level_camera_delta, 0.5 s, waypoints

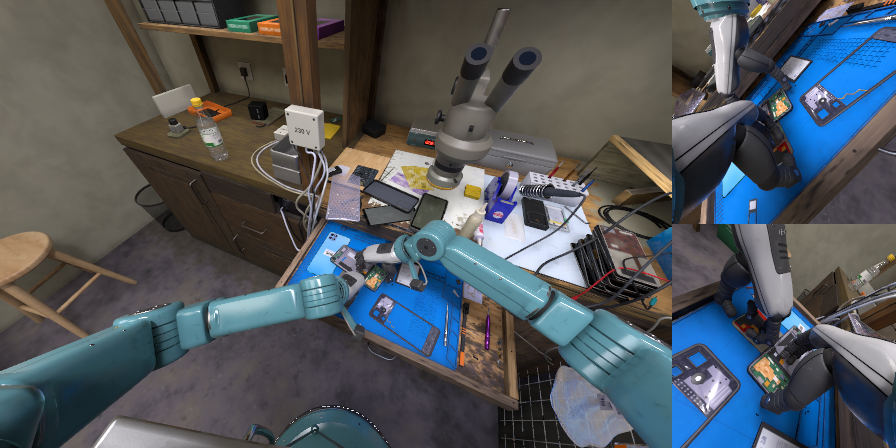R 108 564 311, 4 100 -2, -88 4 47, 62, tips 15 8 124, 21 85 125, 5 85 125. L 38 581 241, -2 100 -3, -54 -3 -84, 14, tips 17 -27 107, 17 -68 108, 6 -43 75. Base. Camera 585, 0 75 66, 100 0 0

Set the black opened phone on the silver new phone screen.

R501510497498500497505t500500500i500505500m500505501 L503503504500500500501t500500500m499500500 B500500500
